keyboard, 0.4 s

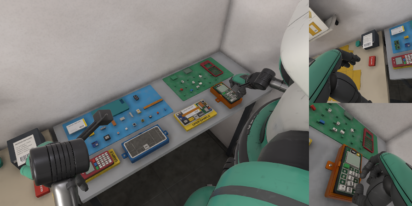R 349 757 711, 7 99 9, -31 -7 95, 4, tips 18 34 106, 18 61 107, 7 43 74, -10 40 66, -21 39 59. L -218 472 211, 0 100 0, 83 0 -56, 96, tips 15 12 123, 21 -106 124, 4 -106 125, -12 -107 122, -28 -104 102. Base. Camera 812, -3 75 66, 100 3 0

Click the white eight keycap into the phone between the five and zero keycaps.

R> f1 s7 k2 e41 j4 x1 thumb 0 -1 1 index 0 0 1 middle 0 0 1 ring 0 1 0 little 0 1 0
